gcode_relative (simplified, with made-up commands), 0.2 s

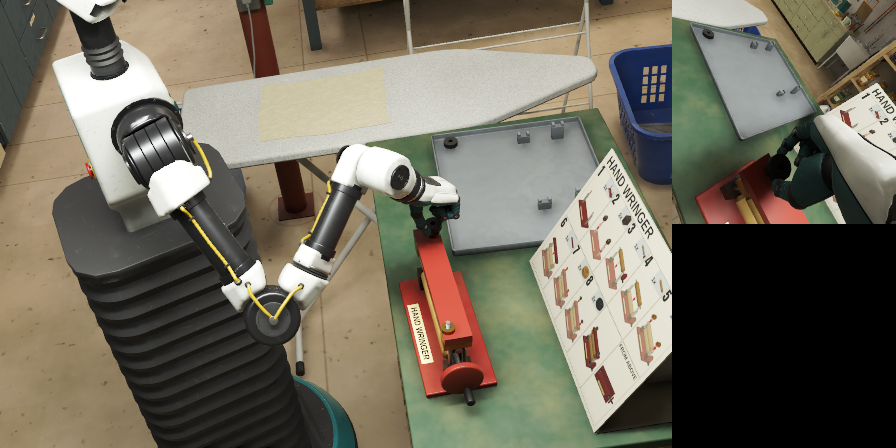R 443 -311 181, 0 0 -100, 98 22 0, 14, tips 10 28 124, 20 68 125, 6 45 74, -10 41 66, -21 40 60. Base. Camera -82 -1406 1291, 22 71 -66, 90 -40 -14

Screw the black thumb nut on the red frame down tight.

G91 G1 X0.0 Y0.0 Z0.0 A0.0 B0.0 C0.0 S0.0
M100 (thumb) 1.4 -5.2 0.7
M100 (index) -2.4 5.7 1.0
